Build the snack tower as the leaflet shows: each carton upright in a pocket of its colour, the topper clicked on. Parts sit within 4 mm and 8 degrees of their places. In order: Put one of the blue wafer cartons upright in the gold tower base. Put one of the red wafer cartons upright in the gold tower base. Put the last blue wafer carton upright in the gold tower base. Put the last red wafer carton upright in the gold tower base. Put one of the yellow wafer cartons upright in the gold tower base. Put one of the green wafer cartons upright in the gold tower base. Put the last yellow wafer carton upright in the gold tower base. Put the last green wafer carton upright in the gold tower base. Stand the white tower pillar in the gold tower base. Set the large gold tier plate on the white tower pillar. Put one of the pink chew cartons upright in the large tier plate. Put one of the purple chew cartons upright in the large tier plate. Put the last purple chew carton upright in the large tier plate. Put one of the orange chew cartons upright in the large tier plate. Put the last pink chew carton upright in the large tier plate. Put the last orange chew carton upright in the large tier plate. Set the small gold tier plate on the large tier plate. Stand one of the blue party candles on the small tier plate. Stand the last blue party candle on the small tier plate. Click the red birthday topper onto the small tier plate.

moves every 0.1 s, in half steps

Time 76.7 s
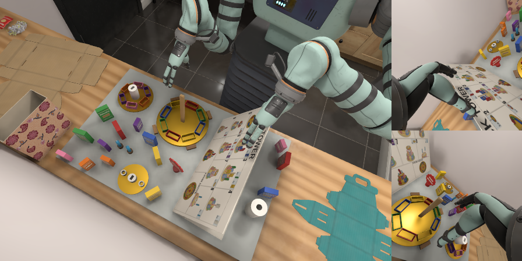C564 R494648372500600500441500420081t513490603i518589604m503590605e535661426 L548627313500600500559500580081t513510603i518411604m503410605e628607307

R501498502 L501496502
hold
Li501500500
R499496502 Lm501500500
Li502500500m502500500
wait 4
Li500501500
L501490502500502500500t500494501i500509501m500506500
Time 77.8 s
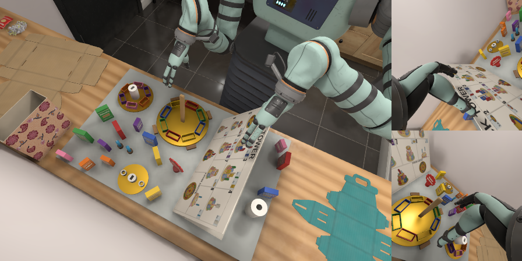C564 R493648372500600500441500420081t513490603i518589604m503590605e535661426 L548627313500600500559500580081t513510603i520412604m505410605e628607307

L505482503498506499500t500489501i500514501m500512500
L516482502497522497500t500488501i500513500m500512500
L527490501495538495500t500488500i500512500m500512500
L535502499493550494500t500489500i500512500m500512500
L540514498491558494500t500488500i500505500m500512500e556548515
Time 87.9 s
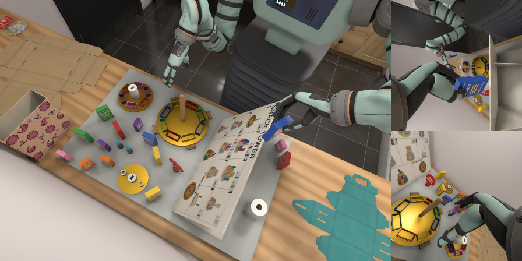C564 R493648372500600500441500420081t513490603i518589604m503590605e533661428 L559614311456586476548500412013t513475604i520449605m505450605e646615310

B500499501
B499492509
B497480522
B495467537
B494456549
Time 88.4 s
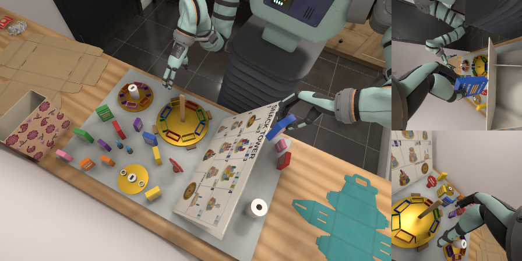C564 R492648370500600501446500416081t513490603i518589604m503590605e527661430 L561614314457586474553501415013t513475604i520449605m505450605e646614319

B494447559
B494441564
B493438567
B493440567
B494445562
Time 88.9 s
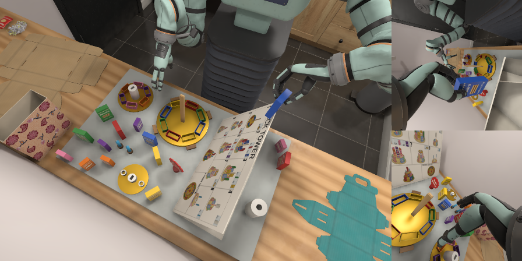C564 R481648369500600500468500405081t513490603i518589604m503590605e503661433 L562613331465586464572500431013t513475604i520449605m505450605e645615355

B495451554
B495461543
B496473530
R508496500 B498486516
hold
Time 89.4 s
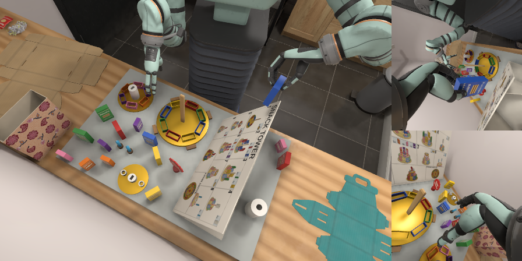C564 R476649366501600500481500402081t513490603i518589604m503590605e488661433 L560613340471586459581500441013t513475604i520449605m505450605e641615376

hold
hold
hold
hold
hold
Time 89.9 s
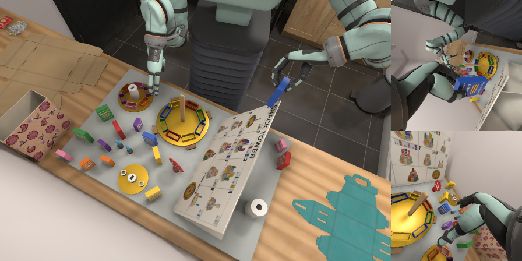C564 R478648365500600500482500402081t513490603i518589604m503590605e488661433 L563614339470586459581500442013t513475604i520449605m505450605e641614376

hold
hold
hold
L501496502
L497488503
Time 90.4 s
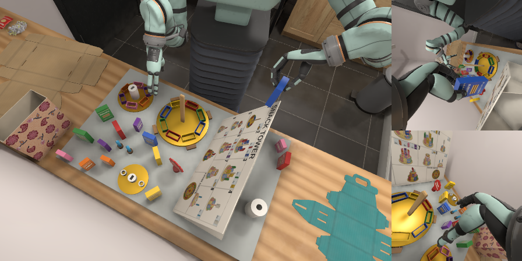C564 R477648365500600500482500402081t513490603i518589604m503590605e488661433 L562614339470586459581500442013t513475604i520449605m505450605e641614376

L490484506
L472508511497498497500
L452538516493496496500
L439562519490496497500
L435578520490496497500
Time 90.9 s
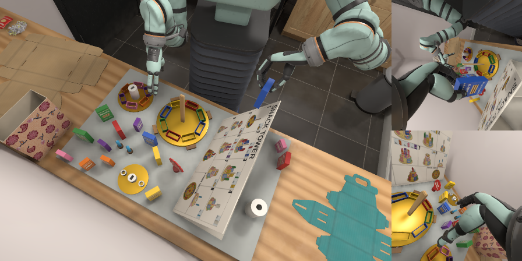C564 R477648365500600500482500402081t513490603i518589604m503590605e488661433 L553620342473585455582496444013t513475604i520450605m505450605e636619375

L434586522493496496500e449570514
L434588524491494496500e445572521
L432588524491494496500e446568525
L432586524491494496500e445564529
L434588524491496496500e443562535
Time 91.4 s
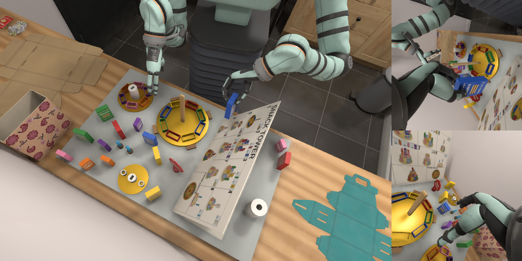C564 R477648365500600500482500402081t513490603i518589604m503590605e488661433 L535645347479582447585488448013t513475604i520450605m505450605e621638381

L434588522490496497500
L434588522490494497500
L436584523491494496500
L443578520491496496500
L452568516492496498500
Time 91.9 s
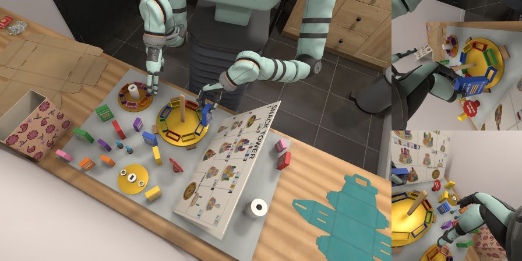C564 R477648365500600500482500402081t513490603i518589604m503590605e488661433 L518669351485578440586481453013t513475604i520450605m505450605e607650391

L470554511e473522530
L488542507
L497524503498500499500
L502510501
hold
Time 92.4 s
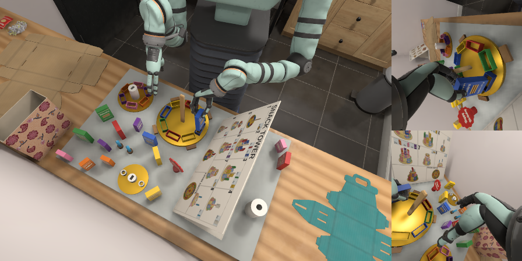C564 R477648365500600500482500402081t513490603i518589604m503590605e488661433 L513679353486577438587479455013t513475604i520450605m505450605e603654396

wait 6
L502498501
hold
hold
hold
L499498502499500498500
L498498501497498495500
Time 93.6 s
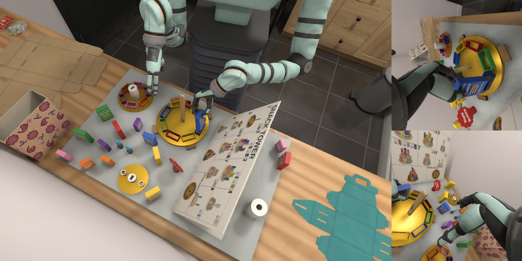C564 R477648365500600500482500402081t513490603i518589604m503590605e488661433 L514679352487577437587479455013t513475604i520450605m505450605e603654395

L498500501
L499506504
L497512510
L496514514502502501500
L504514501513502507500
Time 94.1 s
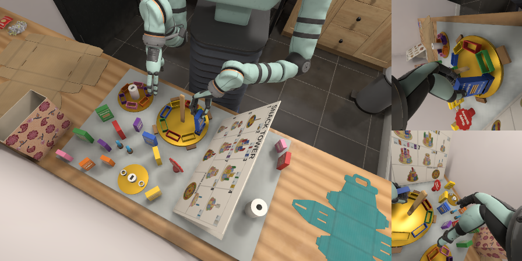C564 R477648365500600500482500402081t513490603i518589604m503590605e488661433 L513682354488577437587477455013t513475604i520450605m505450605e602654397

L512514485525500515500
L514514477529500516500
L511514480525500515500
L507506489516500510500
hold
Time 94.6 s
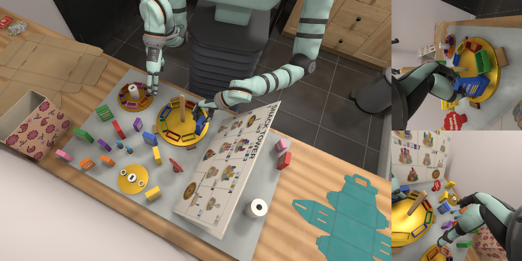C564 R477648365500600500482500402081t513490603i518589604m503590605e488661433 L515686350477586455588498453013t512476604i520450605m505450605e606652394

hold
hold
Lt500490497i499503499m500505498
L502496501t500497499i500501499m500502499
Lt500501500i500499500m500499500
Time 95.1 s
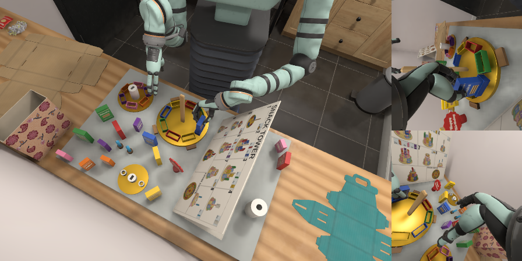C564 R477648365500600500482500402081t513490603i518589604m503590605e488661433 L515686350477586455588498453014t512476604i520449605m505450605e606652394

Lt500501500i500499500m500499500
L499494502t500501500i500498500m500498500
L499492502t500502500i500497500m500498500
L499488502t500505500i500494500m500493500
L501480502t500509500i500490500m500489500
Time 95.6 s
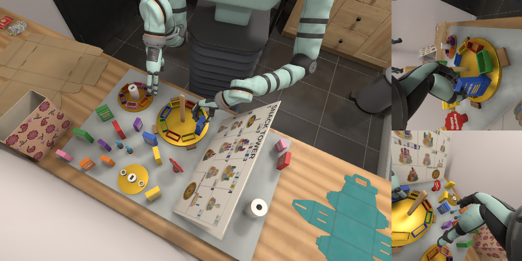C564 R477648365500600500482500402081t513490603i518589604m503590605e488661433 L515684350477586455588498453024t512480605i520444605m505444605e606652393

L501452502t500506500
L501422502e502484478
L504398501
L507384498500498500500
L509380496
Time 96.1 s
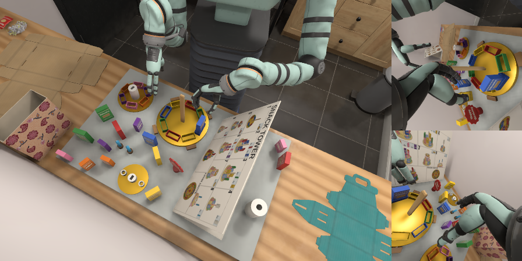C564 R477648365500600500482500402081t513490603i518589604m503590605e488661433 L516660349478586455588498453036t512485604i520437605m505437605e607646385

L514380495e505446448
L522380493e509442449
L530382489500498500500e517434451
L544390483e528432458
L560400476500496500500
